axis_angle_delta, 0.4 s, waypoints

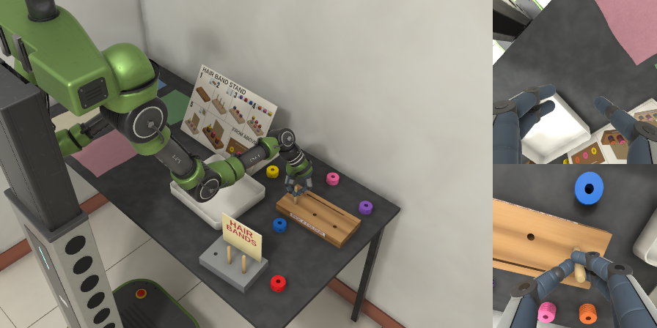R 617 -310 881, 0 0 -100, -43 90 0, 0, tips 0 -8 145, 12 4 146, -12 8 146. L 360 201 993, 0 0 -100, 71 71 0, 50, tips 0 34 145, 12 -33 146, -12 -33 146. Base. Camera -409 -1071 2214, 52 51 -69, 70 -71 0

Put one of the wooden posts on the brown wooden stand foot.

right position: 0.0 0.0 0.5; thumb: 0.0 0.6 -0.3; index: 0.0 -0.4 -0.2; middle: 0.0 -0.6 -0.3
left gripper: 5.0; thumb: 0.0 0.0 0.0; index: 0.0 0.0 0.0; middle: 0.0 0.0 0.0
base: 0.0 0.0 0.0
